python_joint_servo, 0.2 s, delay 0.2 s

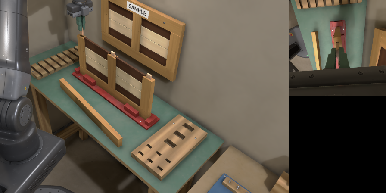R joints -14 36 65 0 79 -57, 614 69 288, 0 0 -100, 95 -33 0, 7. Torso joints 471. Base. Camera -413 -644 973, 70 25 -66, 40 -91 8
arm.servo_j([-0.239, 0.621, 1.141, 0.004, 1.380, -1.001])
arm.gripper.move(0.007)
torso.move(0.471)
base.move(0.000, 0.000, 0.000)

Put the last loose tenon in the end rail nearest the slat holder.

arm.servo_j([-0.238, 0.625, 1.149, 0.004, 1.368, -1.002])
arm.gripper.move(0.000)
